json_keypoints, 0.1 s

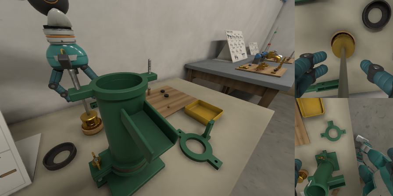R 361 -197 387, 0 1 -100, -88 -48 -1, 126, tips 0 -75 146, 12 74 147, -12 74 147. L 496 210 149, 0 1 -100, -43 90 1, 50, tips 0 34 145, 12 -34 146, -12 -33 146. Base. Head 0 30. Camera 198 0 310, 87 0 -50, 0 -100 0
{"right": {"points": [361.0, -198.1, 506.6, 425.7, -162.5, 387.1, 297.3, -232.0, 386.1], "thumb": [0.0, -75.2, 145.5], "index": [11.5, 73.9, 146.8], "middle": [-11.5, 73.9, 146.6]}, "left": {"points": [495.7, 208.9, 269.3, 480.9, 241.7, 149.6, 510.9, 178.0, 149.1], "thumb": [0.0, 34.2, 145.3], "index": [11.5, -33.8, 146.2], "middle": [-11.5, -32.7, 146.4]}, "base": [0.0, 0.0, 0.000], "head": [-0.002, 0.525]}

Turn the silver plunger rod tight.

{"right": {"points": [361.3, -198.1, 506.1, 426.0, -162.5, 386.6, 297.5, -232.0, 385.6], "thumb": [0.0, -74.3, 145.9], "index": [11.5, 73.5, 146.7], "middle": [-11.5, 74.2, 146.5]}, "left": {"points": [496.0, 208.8, 258.3, 480.7, 242.0, 138.7, 511.0, 177.8, 138.0], "thumb": [0.0, 34.8, 145.2], "index": [11.5, -33.4, 146.1], "middle": [-11.5, -33.1, 146.5]}, "base": [0.1, -0.1, 0.000]}
